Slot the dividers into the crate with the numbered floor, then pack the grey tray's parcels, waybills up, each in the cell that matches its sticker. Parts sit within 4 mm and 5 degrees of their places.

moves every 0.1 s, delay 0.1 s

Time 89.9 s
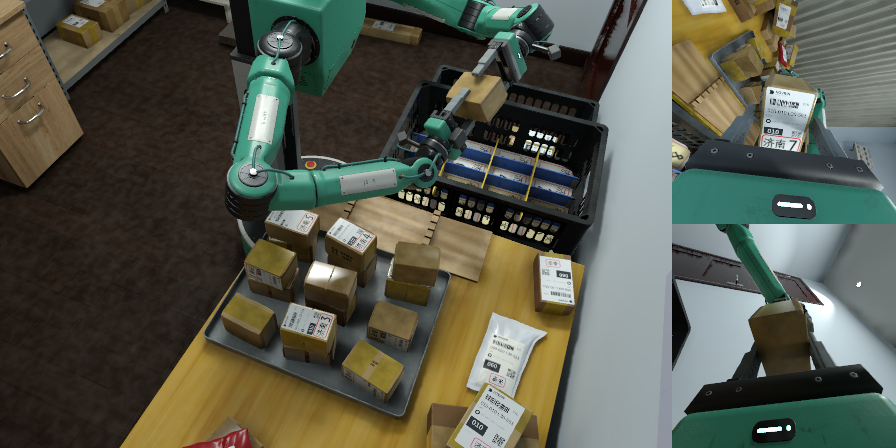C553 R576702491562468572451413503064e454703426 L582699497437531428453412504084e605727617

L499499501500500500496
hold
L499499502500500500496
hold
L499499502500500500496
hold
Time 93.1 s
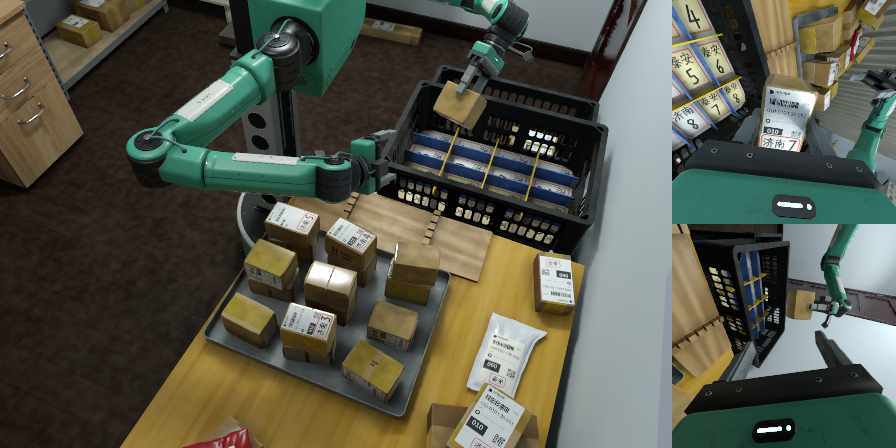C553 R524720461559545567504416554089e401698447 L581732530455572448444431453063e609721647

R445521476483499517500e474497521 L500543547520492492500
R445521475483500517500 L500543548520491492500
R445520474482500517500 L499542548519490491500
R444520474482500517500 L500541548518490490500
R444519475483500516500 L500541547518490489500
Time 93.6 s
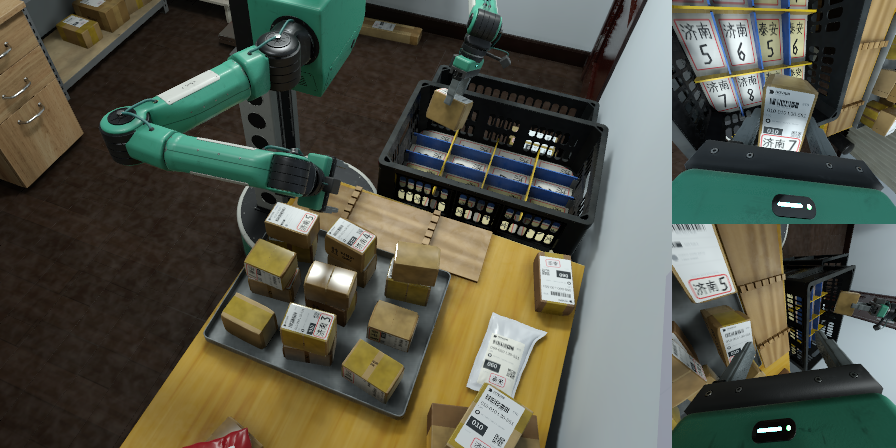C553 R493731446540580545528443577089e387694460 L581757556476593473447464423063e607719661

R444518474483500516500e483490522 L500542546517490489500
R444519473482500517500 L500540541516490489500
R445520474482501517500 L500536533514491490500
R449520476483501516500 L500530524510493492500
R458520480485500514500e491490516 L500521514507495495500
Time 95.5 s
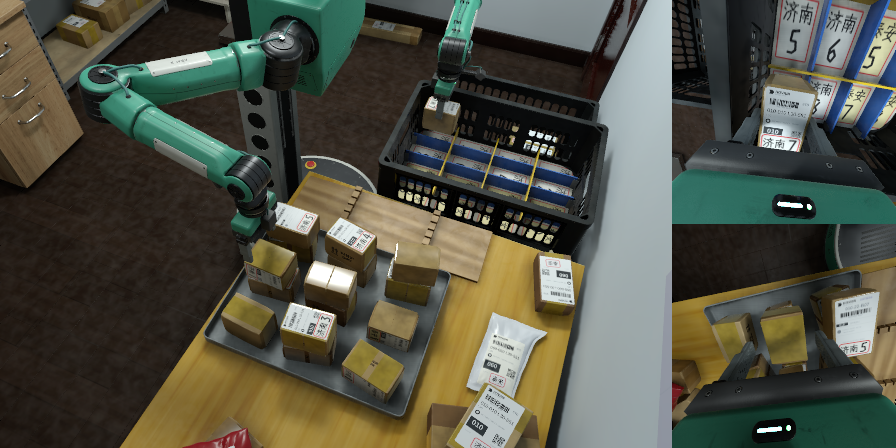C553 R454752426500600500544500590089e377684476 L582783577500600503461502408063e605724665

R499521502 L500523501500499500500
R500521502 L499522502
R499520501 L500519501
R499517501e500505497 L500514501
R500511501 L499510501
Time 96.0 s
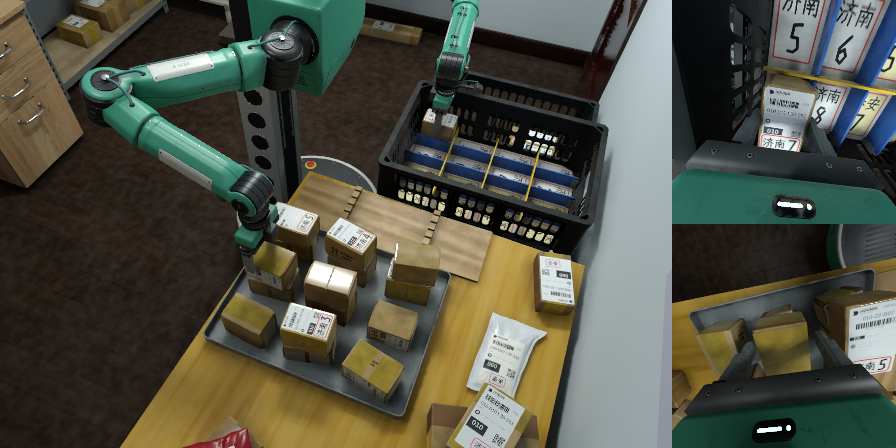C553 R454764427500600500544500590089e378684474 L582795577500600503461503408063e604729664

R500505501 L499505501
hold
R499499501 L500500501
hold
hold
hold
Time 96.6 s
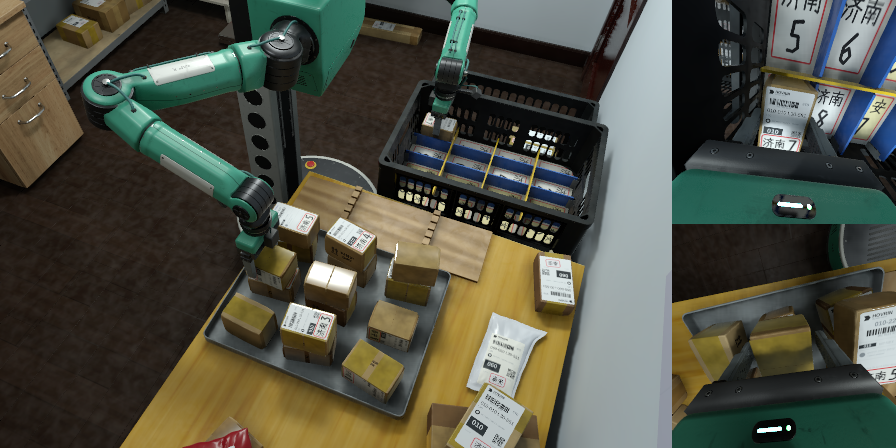C553 R454767427500600500544500590089e378686473 L582798577500600503461503408063e603730664

R500499501499500500496 L500499501500500500510
L500499501500500500505
R499499501500500499496
L499500501
R500499501500500500496
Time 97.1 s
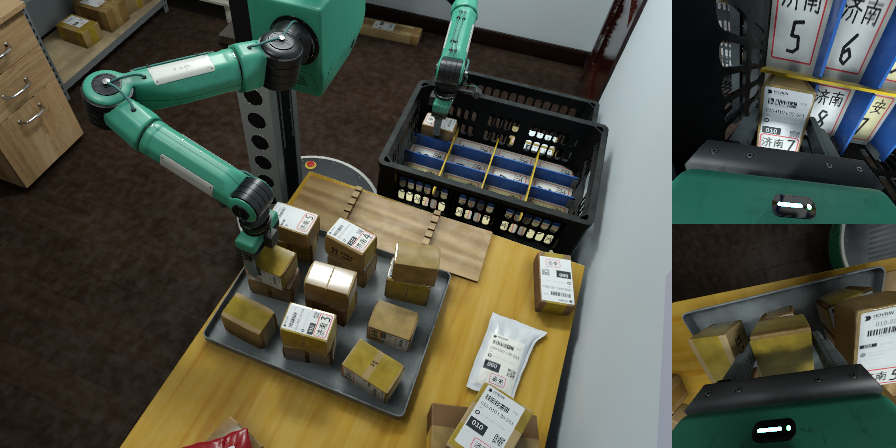C553 R454767426500600500544500590081e378686474 L582798577500600503461503408068e603730664

hold
R500499502500500500496
hold
R499498501500500500496
hold
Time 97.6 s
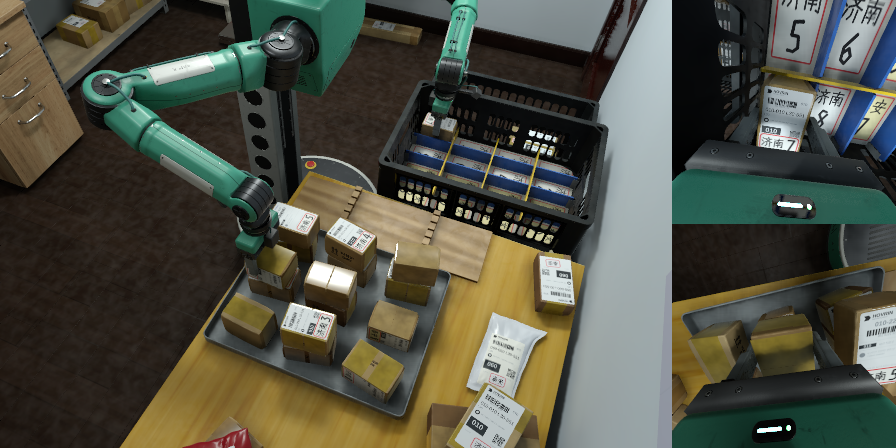C553 R454767427500600500544500590074e378686474 L582798577500600503461503408068e603730664

R500494501 L500494501
R500486501 L500486501
R499475501 L499477502
R500463501500499500500e498498505 L499468502
R503456503501492499500e497500505 L501461497497502503500
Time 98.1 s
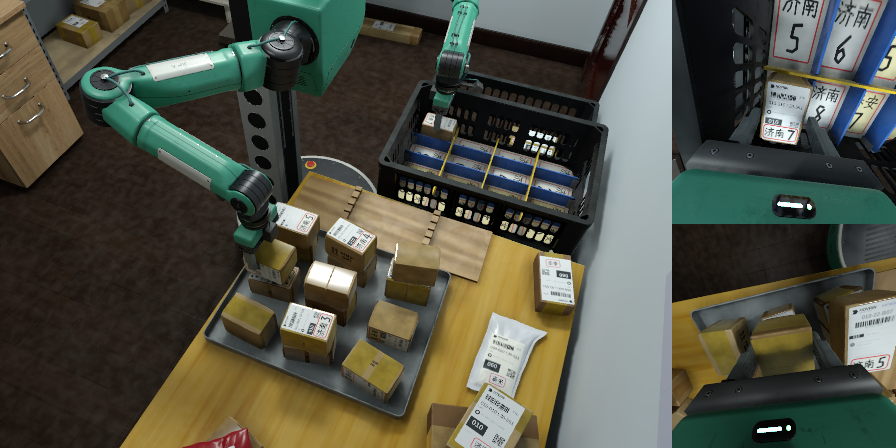C553 R454759426500600500543500590073e377684475 L582791577500600503461503408068e604728665

R509453507503482496500e499501502 L503455490493506509500
R521459513505475494500e503504493 L505452481490508513500
R534471521505472493500e510508482 L508452472489507513500
R545481527504471493500e515510474 L511453466489507511500
R550488530504471492500e521512468 L512453464489507510500
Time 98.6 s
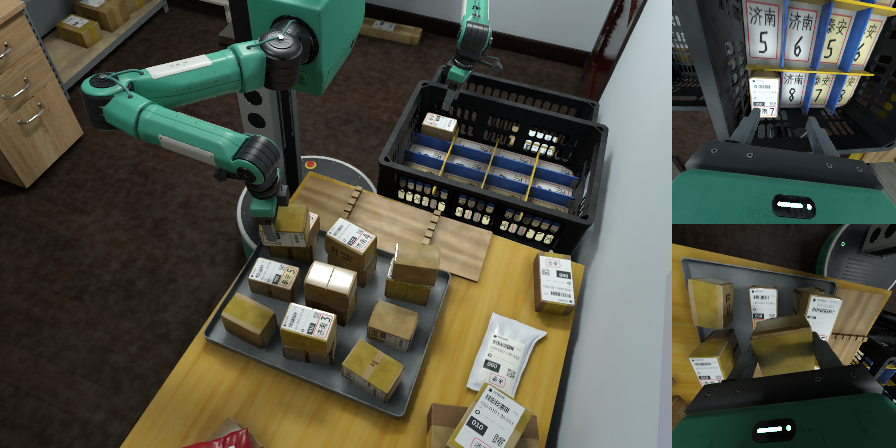C553 R466739433508599508503492600073e378686473 L585765566481598488453481414068e606719665

R552491532504472491500e524511466 L512453465489506510500
R552492532503473490500e528512465 L511453465489506510500
R552492533502473489500 L511453465489506510500
R553492533501473488500 L512452465488506509500
R553492532501474488500 L512452465488506509500e504491470
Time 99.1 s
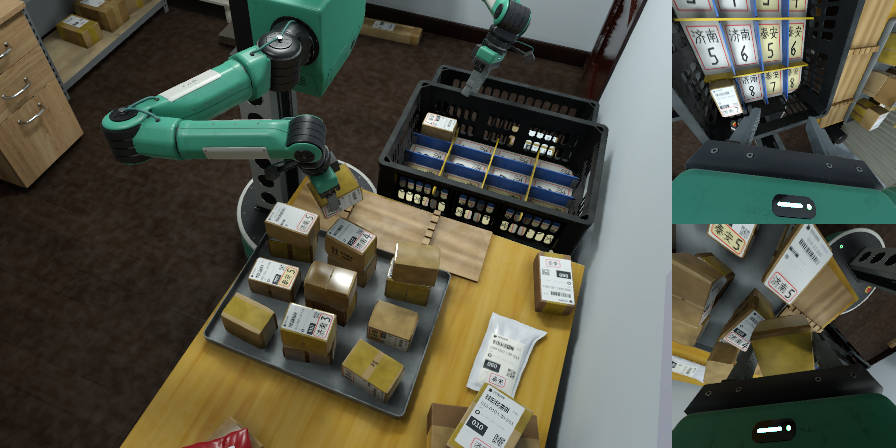C553 R495734450517597519450492586073e392692455 L592739546461588472449454427068e610714653

R553492532500474487500 L511453465488505509500e503490469
R553492532499474487500 L510457468489505507500
R553492533499474486500 L509463474490504506500
R554492533499475486500 L507472481492502505500
R553492532498475485500 L504481488495501503500
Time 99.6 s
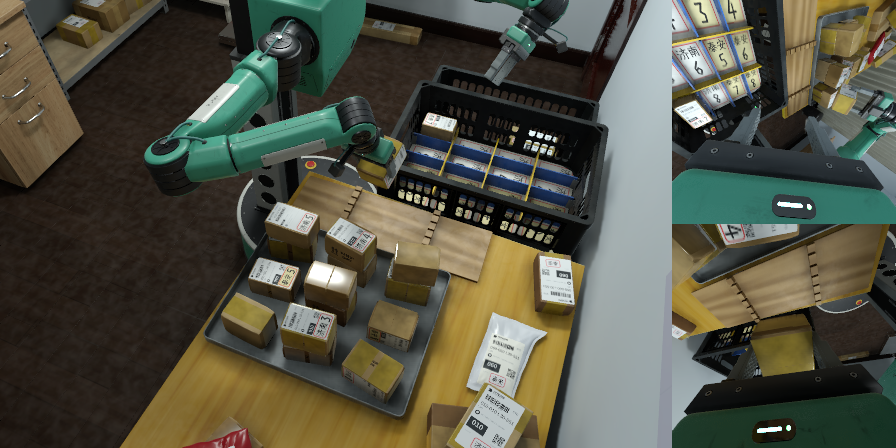C553 R528730469528591531412512546073e423697433 L598715527445573459452432445068e611709634

R553492532498475484500 L502489494497501502500
R553491532498476484500 L500495498
R554491533496477484500e560504487 L499498501499500500500
R554492532496477483500e558502491
R553492532496477482500
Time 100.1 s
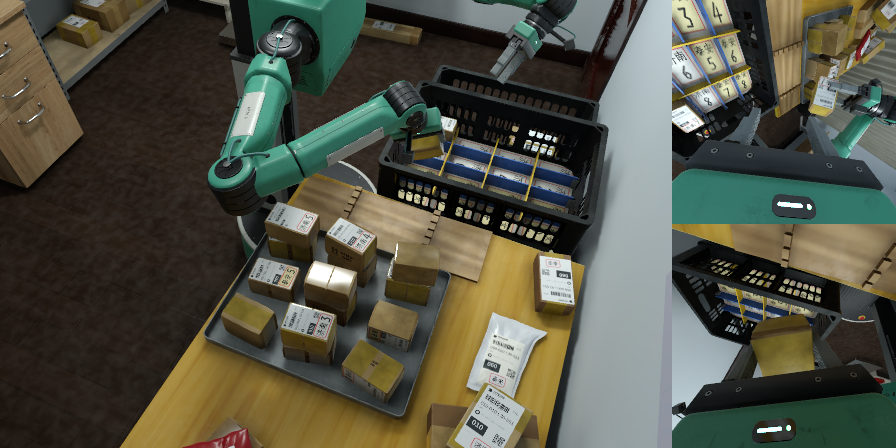C553 R555726485536584540407537505073e448699426 L599712525443571458452430447068e611708632

R553491532495478481500
R553492531494478481500
R552494531494479481500
R547497528494481481500
R539502523494483483500
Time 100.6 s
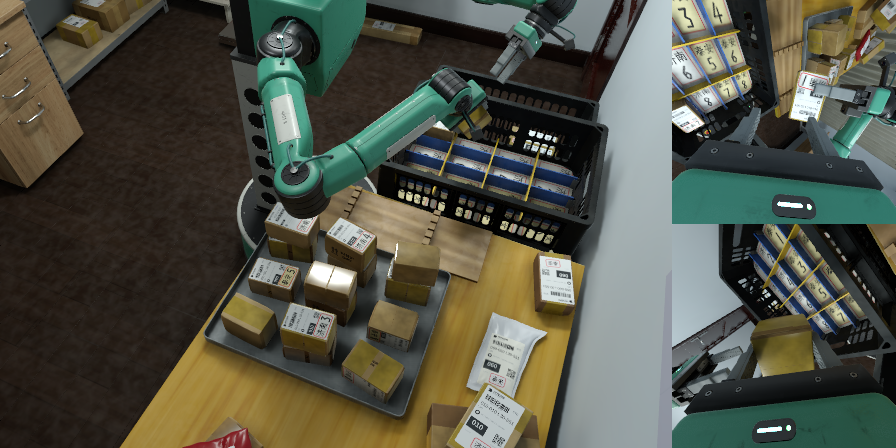C553 R584723502545575549432564464073e480702427 L599712525443571458452430447068e611709632

R527507516496487487500e523508506 L499499501
R514510509497492491500e510506503
R505507503498496495500
R501504501
hold
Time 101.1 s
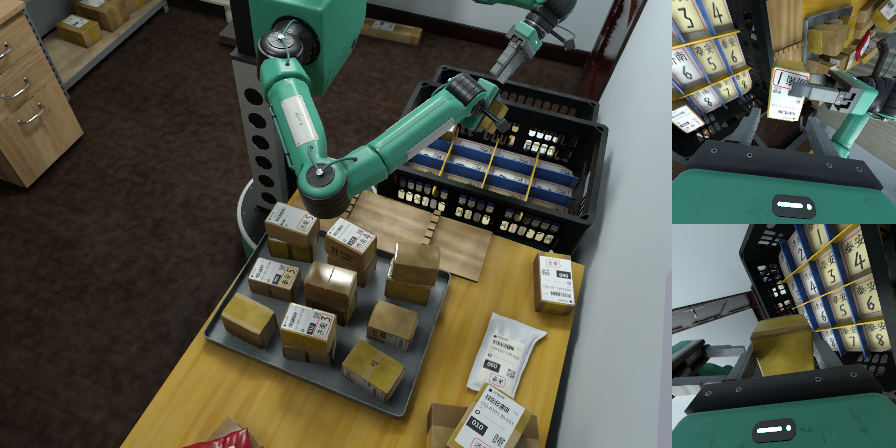C553 R594726508548570553453572449073e491706429 L599712525443571458452430447068e611708632

hold
hold
hold
R499499501500500499500
L498500500500500500514
L496504497
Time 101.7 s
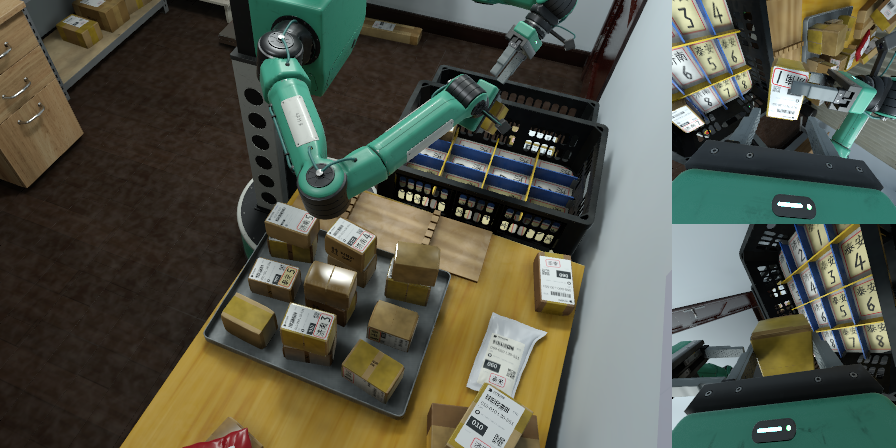C553 R594727507549569553453572449073e490707429 L599712525443571458452430447068e611708632

L493509494
L490513491499499500500
L488515489
L488516489
L489515490
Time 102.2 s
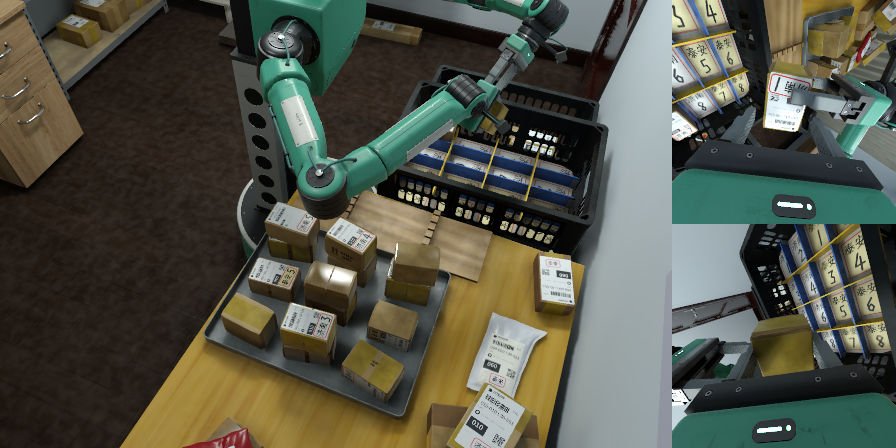C553 R594727507549569553453572449073e490707429 L594719520443570457453429447082e610712630

L491512492
L493508495
L496503498
hold
L500500501
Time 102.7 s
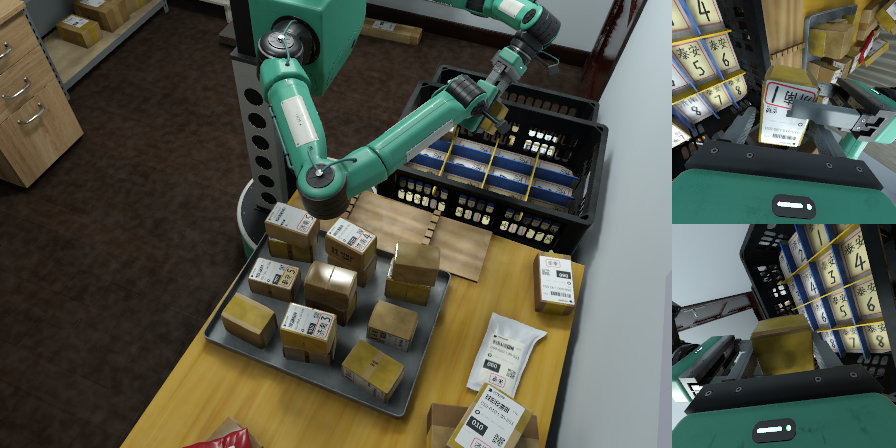C553 R594727507549569553453572449073e490707429 L591724516443570457453429447082e609715627

hold
L499499501
hold
L499499502499500501496
hold
L500499501500500500496
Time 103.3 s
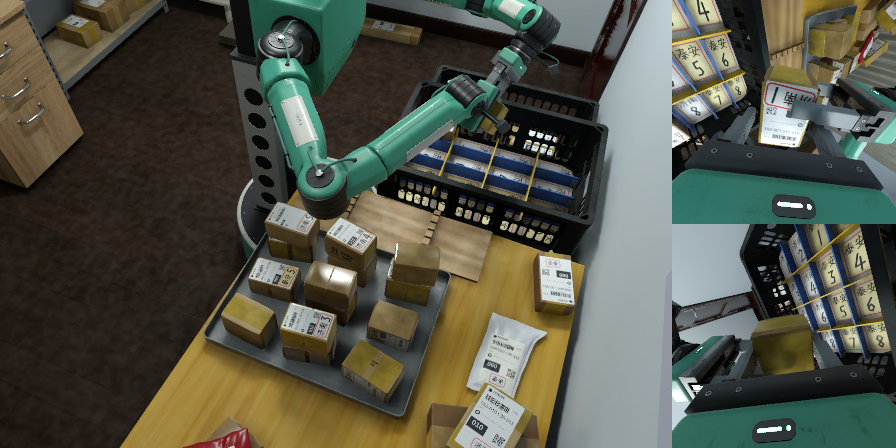C553 R594727507549569553453572449073e490707429 L591724516443570456453429447078e609716627

hold
L499499501500500500496
hold
L499499502500500500496
hold
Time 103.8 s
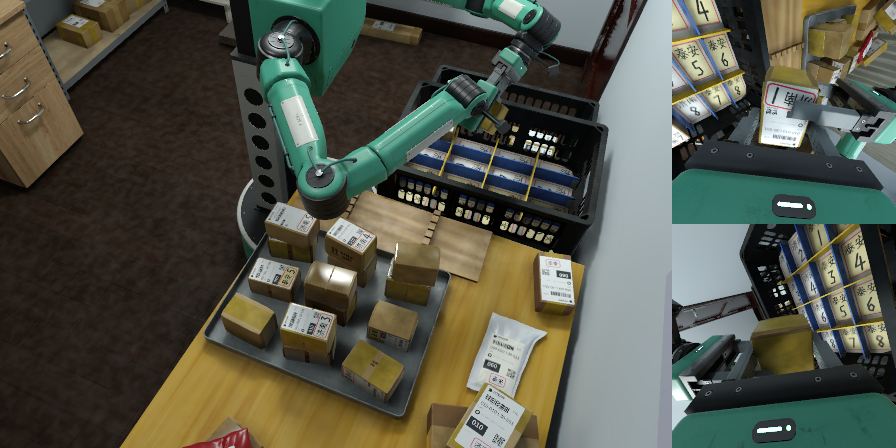C553 R594727507549569553453572449073e490707429 L591724516443570457453429447070e609716627

L499499501500500500496
hold
L499499501500500500496
hold
hold
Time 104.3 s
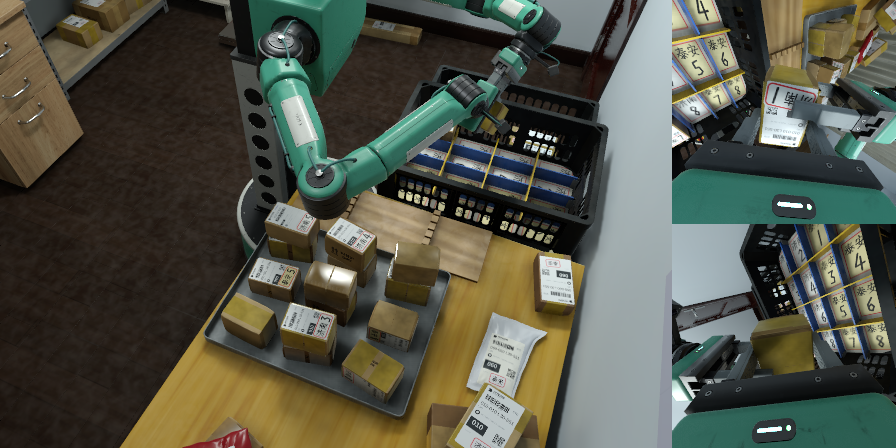C553 R594727507549569553453572449074e490707429 L591724516443570457453429447063e609716627

hold
R499499502500500500515
hold
hold
R500499501
R497495498
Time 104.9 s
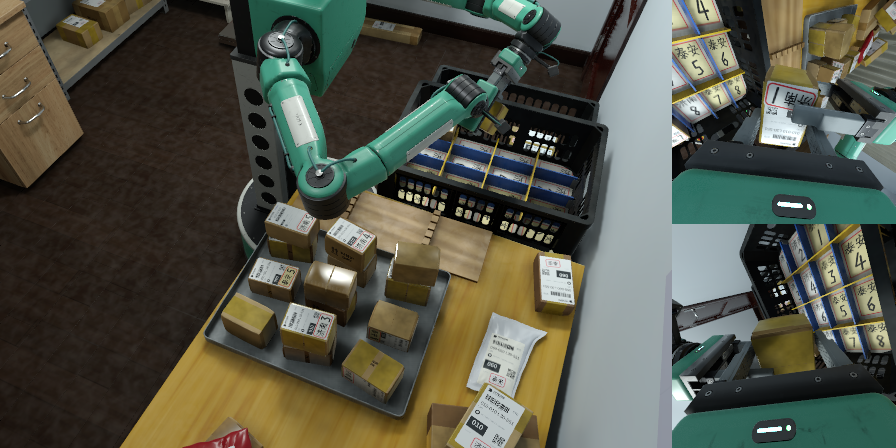C553 R594727507549569553453572449089e490707429 L591724516443570457453429447063e609716627

R493489494
R488482489 L500496502499502498500
R485475485500501501500 L502492503497505495500
R480475484502507506500 L507493504495509491500e501491498
R474482486505514514500 L514498506493514487500e501491499
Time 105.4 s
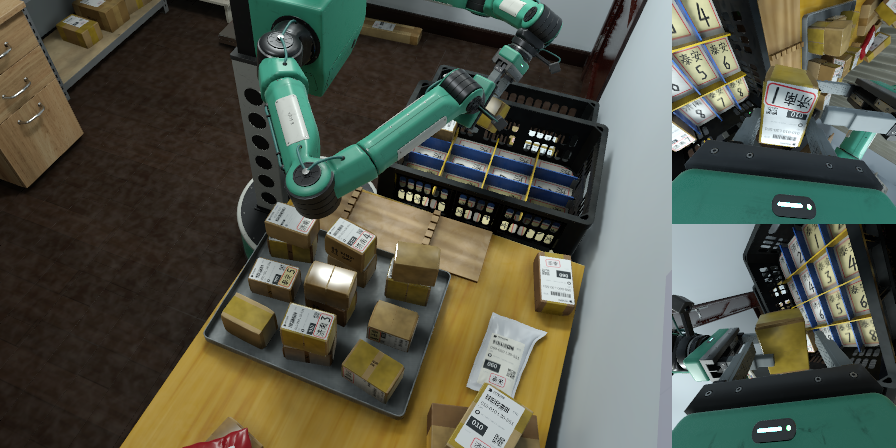C553 R588718501549570552450571451089e485704428 L592722517444572458447430452063e609715627

R468492487507520519500 L522506509491518484500
R461502485507522521500 L527515510491520482500
R456508483507523520500 L530520510491522481500
R453510482506524519500 L531522509491523481500
R452511482505524519500 L531522510492524481500
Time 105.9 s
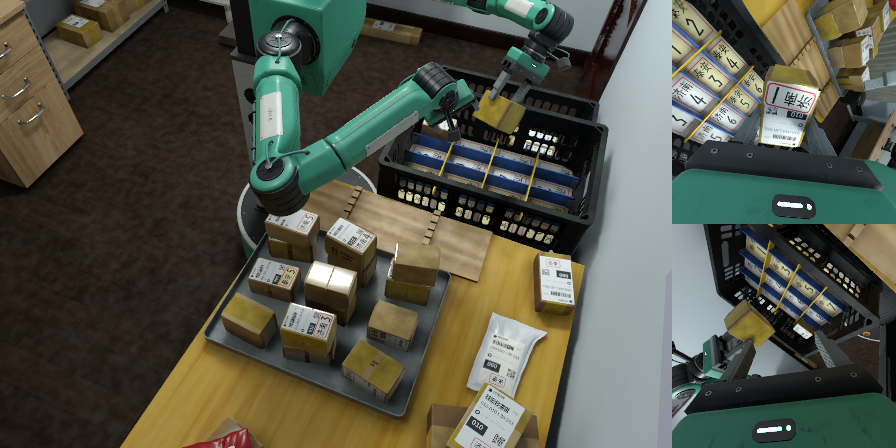C553 R568718492542580544415551487089e469699425 L606730521455581464415448489063e610713627

R453512482505524519500 L531522510493525481500
R454512482504525518500 L531523510494526482500
R453512482503526517500 L531523509495526483500
R453512482503527517500 L532522510496526483500e500497496
R453511482503527516500 L532522510496527483500e500497497
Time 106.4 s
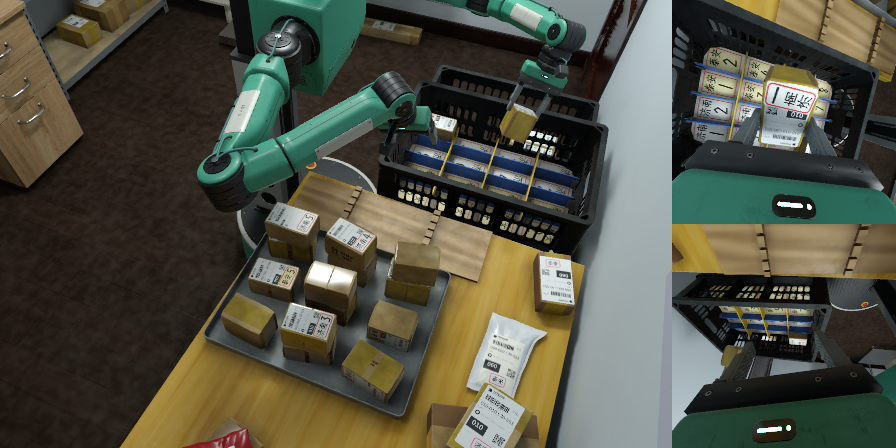C553 R542725481532589533409520536089e444697427 L624743525469591472410481538063e610714626

R453511482502527515500 L531522510497527484500e500498495
R453511482501527515500 L531522510498527485500
R453511481500528514500 L532521510499528485500
R453511481499528513500 L532522510500529486500
R453511482499528513500e459499523 L531521509501529487500
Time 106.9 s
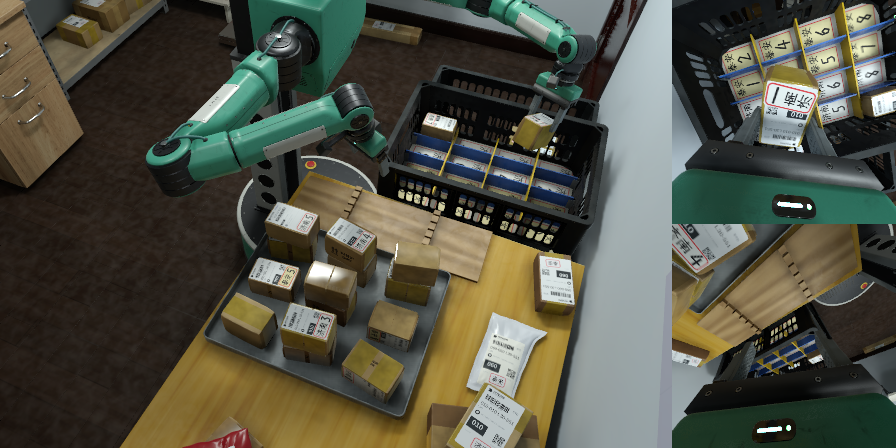C553 R516732470521595522439496579089e417696436 L642756530484597481440506580063e609713624

R452511482498529512500e461501526 L531522509502529487500
R453510481498529511500 L532521509503529487500
R453510481497529510500 L531521510503529488500
R453511482496529509500 L531522510504529489500
R454512483495529509500 L530522509505529489500
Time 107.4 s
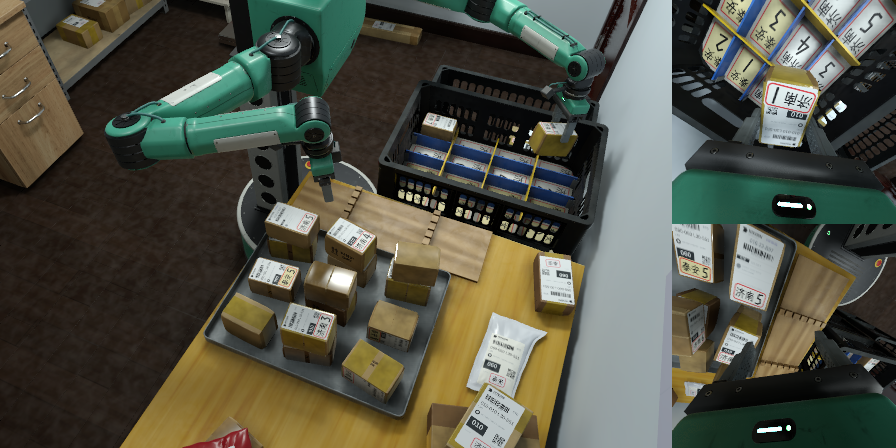C553 R489738459510599510492491599089e393695453 L660769535499600491494509599063e608714618

R460514484495527508500e474492530 L527522508506526490500
R468516487496523506500e483494523 L521523506506522492500
R478516491497518504500e489496515 L514521504504517494500
R488514496497512503500 L507517502502512496500
R495509500498506502500 L503510502501507498500
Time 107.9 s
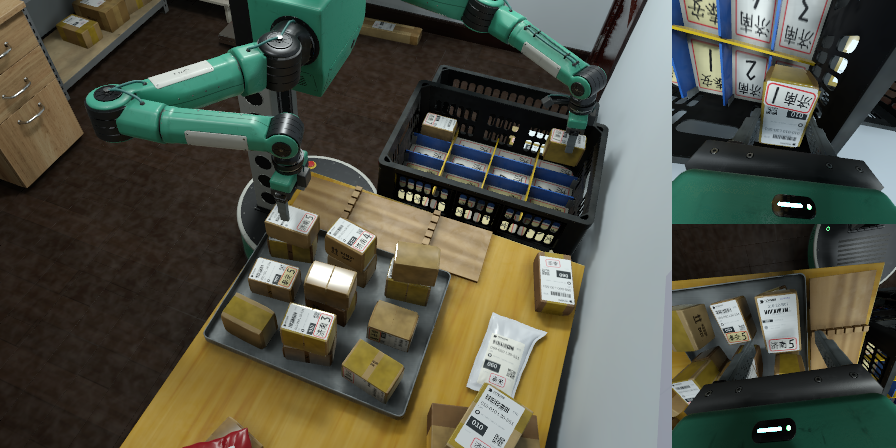C553 R472747452501600501536499593089e380691470 L672782538512599498536498593063e605716610

R498503501 L500504501
hold
L498498501500500500500
hold
hold
hold
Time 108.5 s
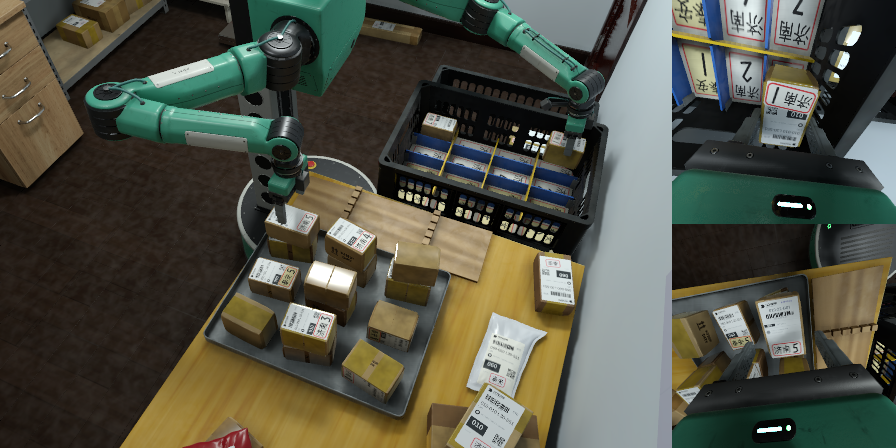C553 R471749452499600500539500592089e380690470 L673784538513599498540497592063e605718609

R499507501500500499500 L499506501500499500500
R498515501 L498513501499499500500
R498521501 L497519501499499500500
R498523502 L499522502
R499519502e502502496 L499521502
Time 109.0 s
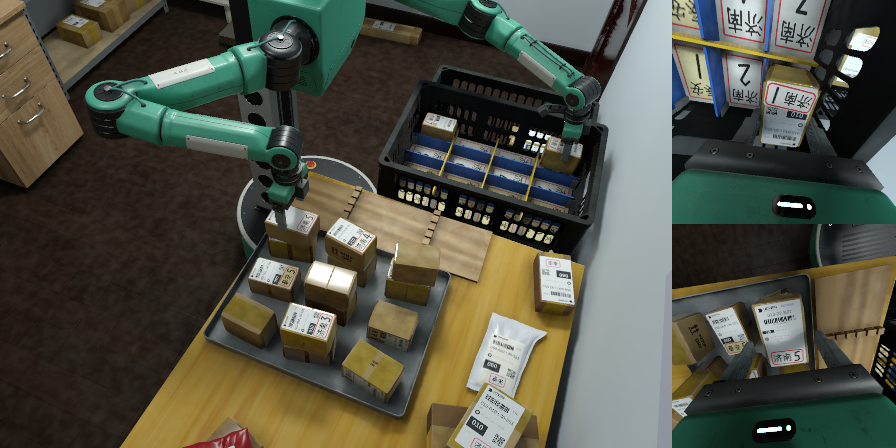C553 R470758452500600500539500592089e380689470 L672793538513599498538497592063e603722607

R500512501 L499517501
R499506501 L499513501
R499502501 L499509501
L499505502
hold
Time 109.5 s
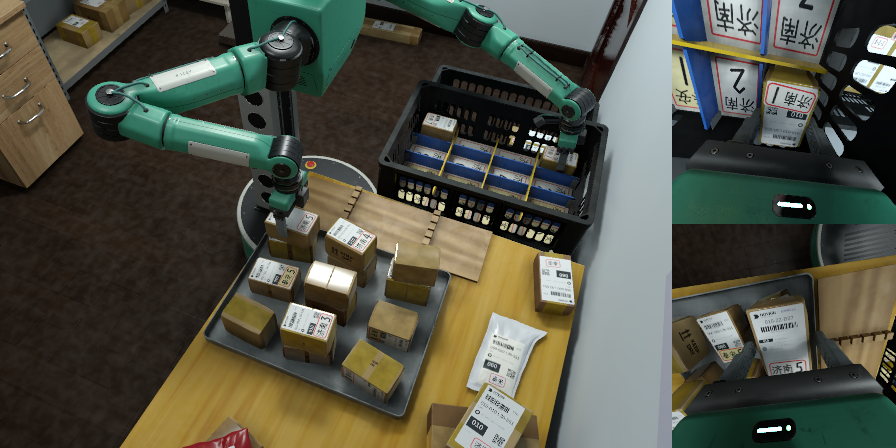C553 R470762452500600500539500592089e380689469 L672800538513599498538497592063e601725605

hold
R500499501500500499496 L499500501500500500510
L499500501500500500505
R499499501500501500496
hold
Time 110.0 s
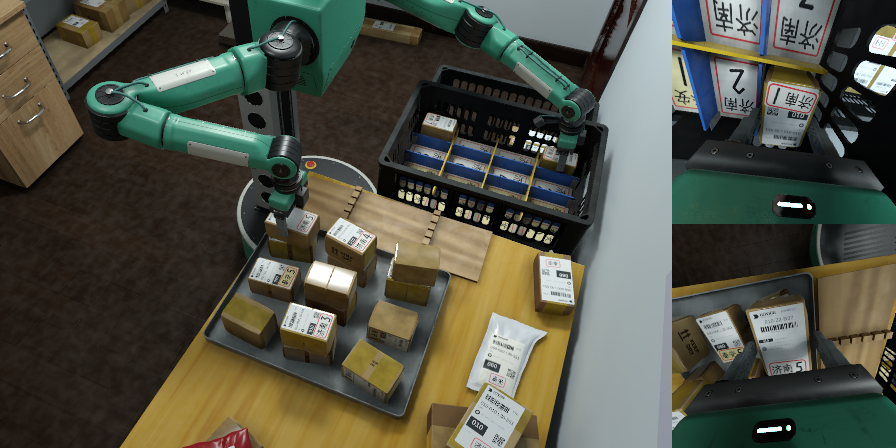C553 R470762452501600500539500592080e380689470 L672800538513599498538497592068e601726604

R500499501500500500496
L499498501
R499498502500500500496
R499498502
R500499501500500500496
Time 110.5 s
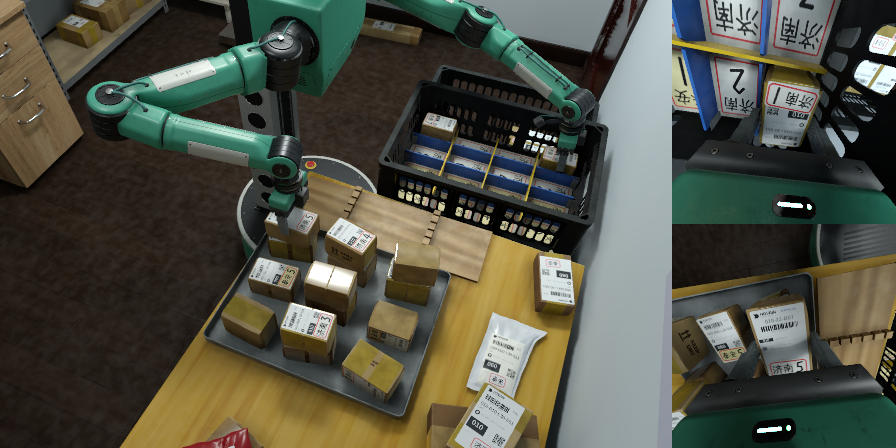C553 R470762452501600500540500592073e380689470 L672800538513599498538497592068e601726604

hold
R499494501 L499494502
R499485500 L499485502e504491504
R500474500500499500500 L500475502e506486506
R500463499499498500500 L500467503500499500500e507484508
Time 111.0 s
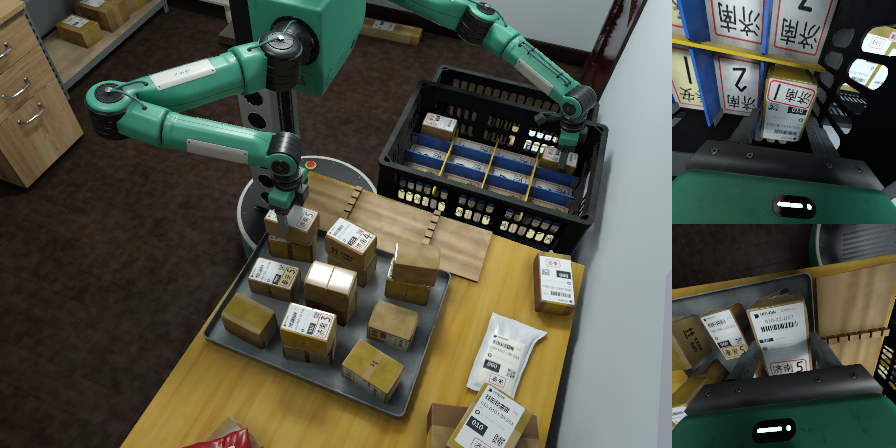C553 R470758451501600500540499592072e380689470 L672796538513599498538497592068e602724606

R503456498500491500506e503504495 L499458502499493501500e507481509
R509453496500481500500e510505485 L500450503498483501500e507477507
R521463501500474500500e522505471 L498447503497475501500e507476508
R538482513501471500500e536505455 L496447505497470502500e506476508
R550497524501471500500e549506446 L492450509497469502500e506479514
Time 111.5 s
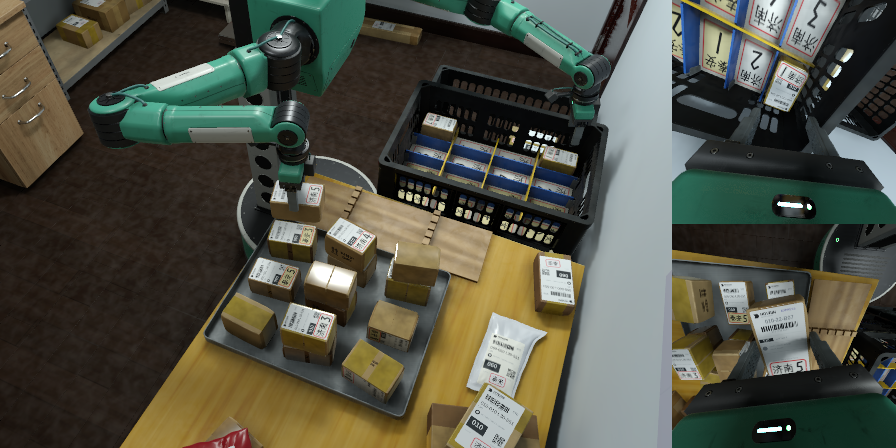C553 R477737451501600500509500600072e383691465 L672770539512599498510501600068e607712612

R553504529500474500500e558507446 L487456513496469502500e507483523
R552506532500476499500 L481464519496468502500e507488531
R551507535501476499500 L476471525497468502500
R548507537501477499500 L472477529497468502500
R546506540500477498500 L470480530497468502500
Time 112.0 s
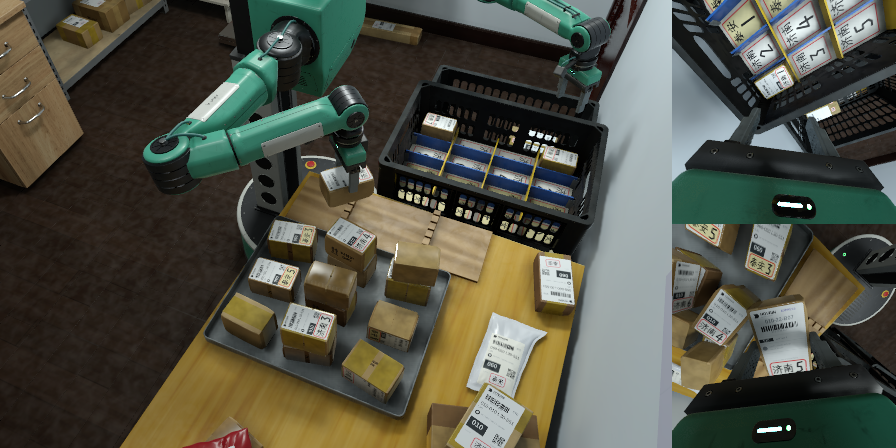C553 R509741470500600502457499590072e424697433 L661749550509600498445507584068e611704633

R544506543500477498500 L468482532497469503500
R541506545501476499500 L467483532497469503500e500498536
R539506547501476499500e583512492 L468484532498468502500
R537507548500475499500e584510500 L468482532498468502500
R537507548500473498500 L467482532498469503500
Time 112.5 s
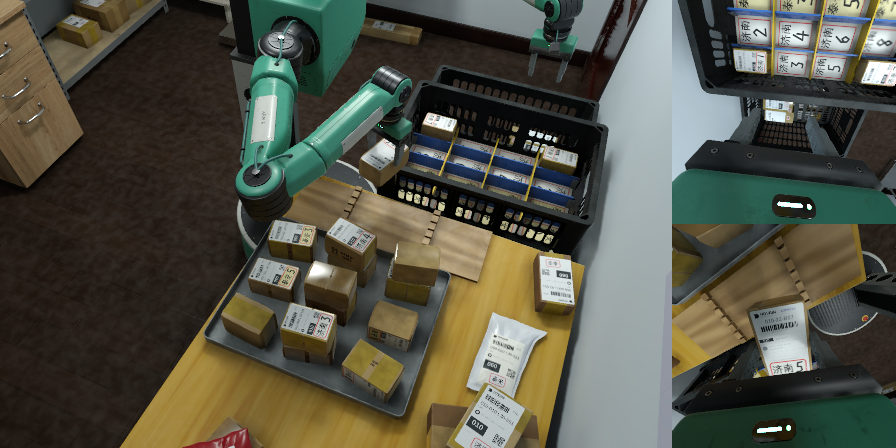C553 R531744492501600503424499565072e461703425 L645740566507600498410507542068e611703651

R537508548501472498500 L467484532498469503500
R539508546501472499500 L468483532499468502500e493486533
R541508544500473498500 L468483532499468502500e492482533
R543507542501473498500 L467482531498468503500e490487531
R545508541501473498500 L467483531499468503500e488482532
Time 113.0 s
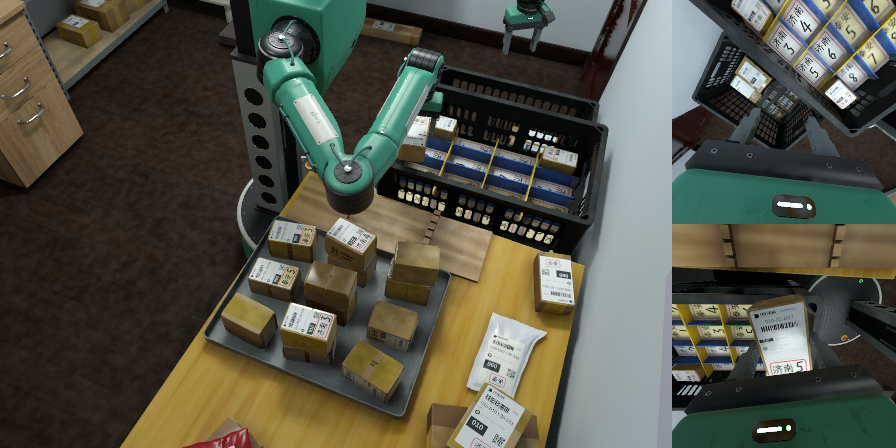C553 R553749517502600504401501517072e503709434 L628730583505600499402504483068e607698670

R546508539500473498500 L468482531499469502500e487483530
R546507538500473498500 L467482531499469502500e486489529
R547507537501474497500 L467484531499468503500
R547507537501474497500 L469485529500468502500
R547507537500474498500 L472489525500471502500
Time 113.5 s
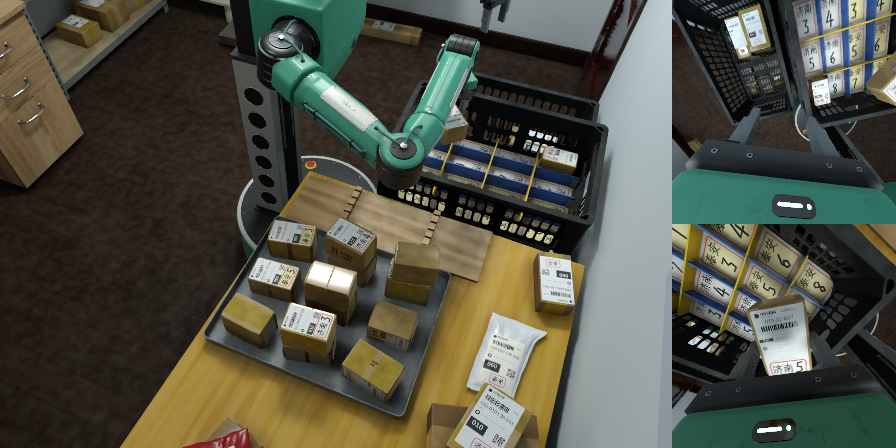C553 R579754539502600505406504466072e531712454 L610721600502600499429500429068e599691688

R546507536500474498500 L477496520500476502500
R546509536501474497500 L484503514500481502500
R547511535501474497500 L490507507500487501500
R540521529500475497500 L494507503500493501500
R529537521500477497500
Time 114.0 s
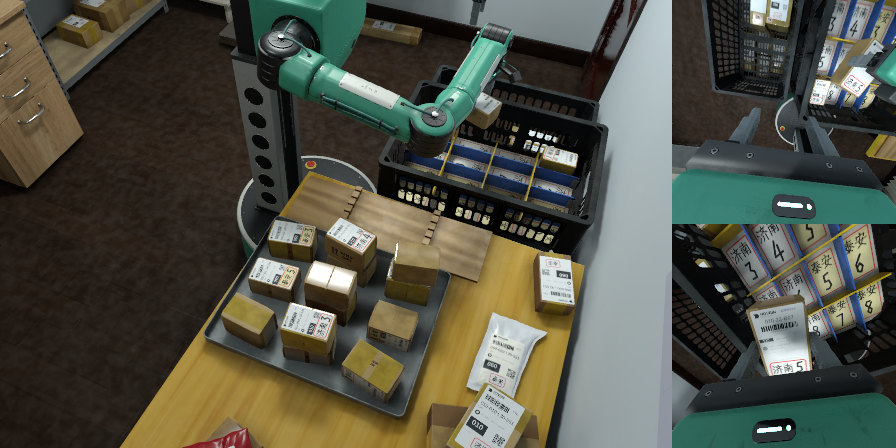C553 R605760560502600506435506424072e550713478 L602722609500600499460499408068e593691698

R517546511501481498500 L499500499
R506545502501486498500 L499499498
R500536498500492499500
R499523497500495499500
R499512498
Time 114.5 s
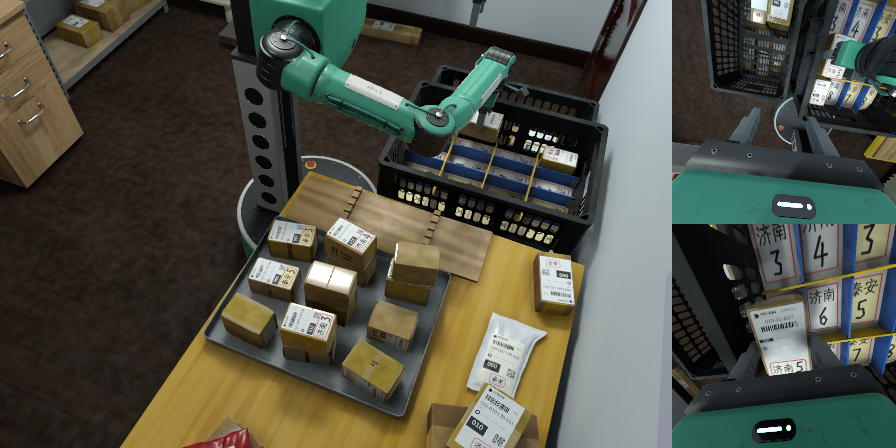C553 R612782565503600507459507409072e553722488 L602722609499600499461499408068e593691698

R499505498
R499501498500500500500
hold
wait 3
R498498499 L498499499
R498498498 L497499498
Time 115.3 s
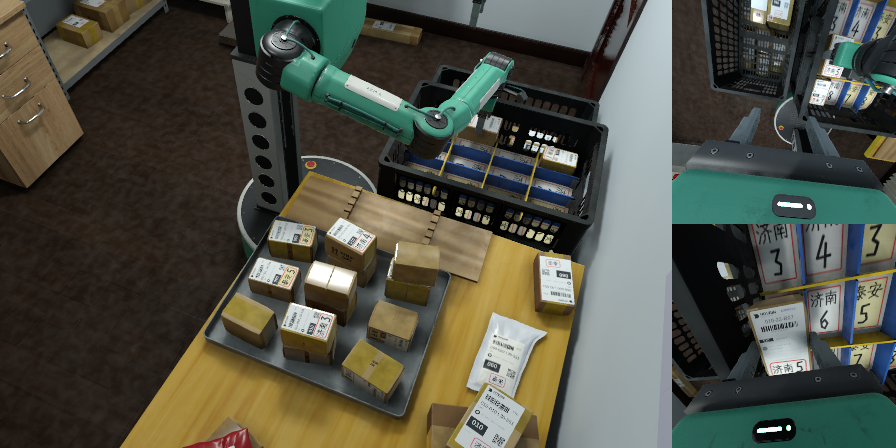C553 R612785564503600507461508408072e552724488 L602722609499600499461499408068e593691698

hold
hold
hold
R498506500
R498514501499500500500
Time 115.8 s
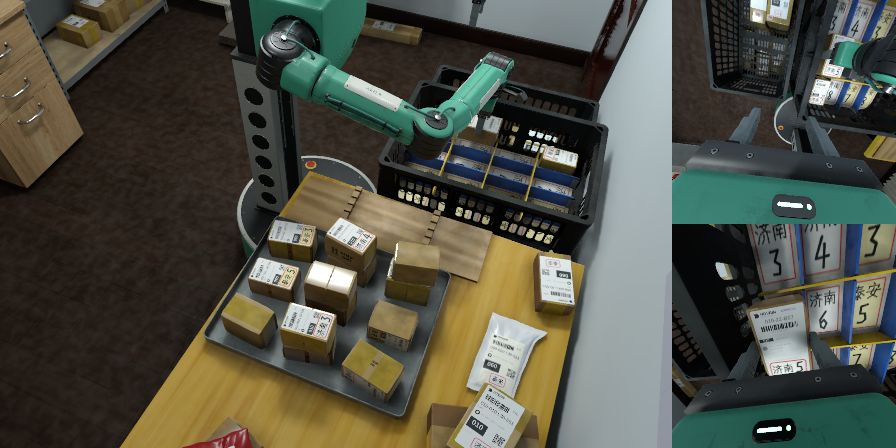C553 R612785564503600507460508408072e552724487 L601722609499600499461499408068e593691698

R498520500
R498523500
R498522500
R499518500
R499513500
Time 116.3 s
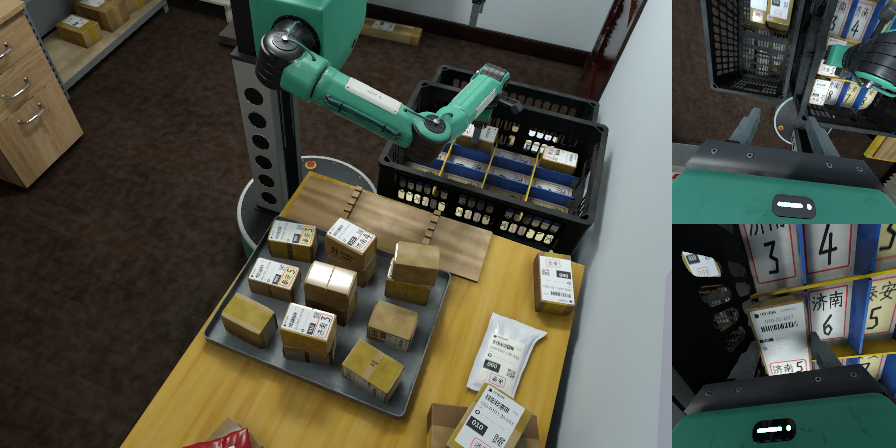C553 R611796564503600506460507408072e551729489 L601722609499600499461499408068e593691698

R499510500
R499505500
hold
hold
R499499499
